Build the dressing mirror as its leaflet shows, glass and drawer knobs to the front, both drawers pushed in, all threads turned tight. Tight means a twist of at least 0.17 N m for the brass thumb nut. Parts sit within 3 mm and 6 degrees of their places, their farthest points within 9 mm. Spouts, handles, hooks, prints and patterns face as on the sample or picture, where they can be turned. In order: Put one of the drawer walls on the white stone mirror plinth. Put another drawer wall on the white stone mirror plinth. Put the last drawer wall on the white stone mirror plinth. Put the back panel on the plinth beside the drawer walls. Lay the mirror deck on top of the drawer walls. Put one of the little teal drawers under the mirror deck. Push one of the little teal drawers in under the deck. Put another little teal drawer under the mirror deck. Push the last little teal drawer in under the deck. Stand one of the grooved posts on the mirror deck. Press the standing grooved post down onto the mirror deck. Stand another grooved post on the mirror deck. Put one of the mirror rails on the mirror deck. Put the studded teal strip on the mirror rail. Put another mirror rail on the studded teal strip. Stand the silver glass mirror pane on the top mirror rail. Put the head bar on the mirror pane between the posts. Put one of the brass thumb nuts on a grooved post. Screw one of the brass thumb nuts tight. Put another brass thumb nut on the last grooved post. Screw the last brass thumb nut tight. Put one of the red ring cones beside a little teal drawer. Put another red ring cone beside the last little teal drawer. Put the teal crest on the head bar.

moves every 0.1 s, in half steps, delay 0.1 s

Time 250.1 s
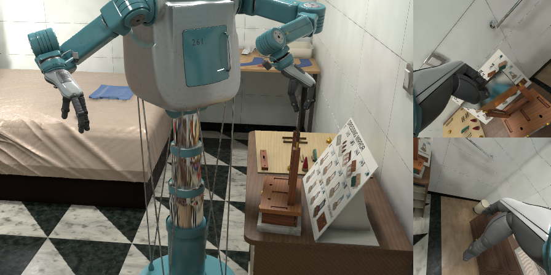C523 R413615541500600501565501424096t515488623i521606624m504606625e382595621 L574620586499600500402499521002t515463624i524446625m506447625e590561651

L502564502
L500580500500500500500
L496590501e485544499
L498588500500502498500e480540494
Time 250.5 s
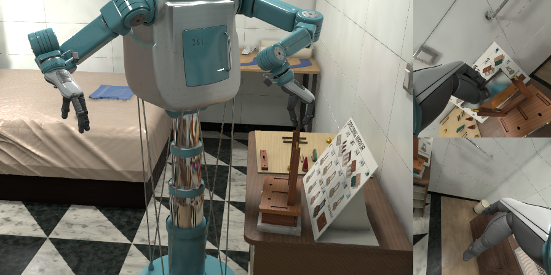C523 R413615541500600501565501424096t515488623i521606624m504606625e382595621 L574636586498600501402498520002t515463624i524446625m506447625e588569650

L498574502
L498558502
L498538500
L500522500
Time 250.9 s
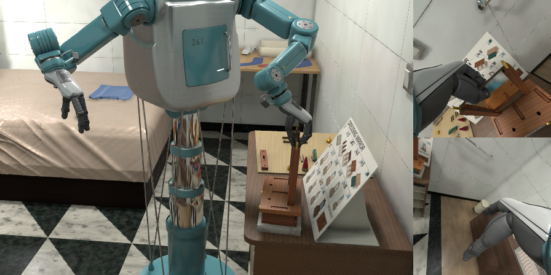C523 R413615541500600501565501424096t515488623i521606624m504606625e382595621 L574649586499600502402499521002t515463624i524446625m506447625e585575650

hold
hold
hold
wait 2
Lt500494498i499502499m500503499
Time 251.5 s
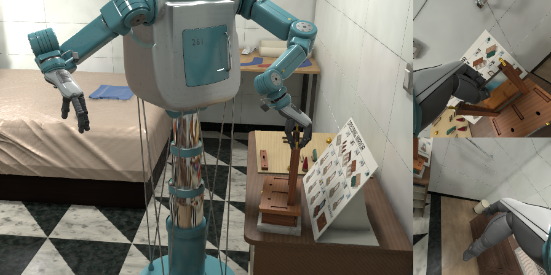C523 R413615541500600501565501424096t515488623i521606624m504606625e382595621 L574650586499600501402499521002t515463624i524446625m506447625e584577650

Lt501500500i500501500m500501500
Lt500501500i500499500m500499500
L500498500t500502500i500498500m500498500
L500486500t500502500m500497500
L500468500t500502500i500497500m500497500
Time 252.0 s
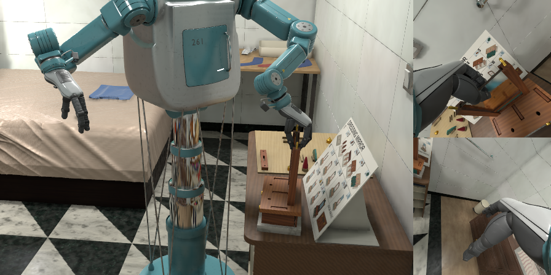C523 R413615541500600501565501424096t515488623i521606624m504606625e382595621 L574650586499600501402499521006t515465624i524444625m506445626e584576650

L500452500t500508500i500491500m500490500
L499442506t500513500i500486500m500486500e517466502
L500442531t500516500i500482500m500482500e530464518
L504450558500502500500t500516500i500483500m500484500e543470538
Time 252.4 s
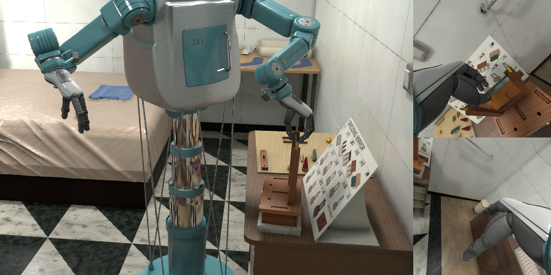C523 R413615541500600501565501424096t515488623i521606624m504606625e382595621 L574641586499600501402499521022t515473624i524436625m506436626e587572651

L514466585t500509500e551480556
L522480600
L529502606t500501500
L533518603
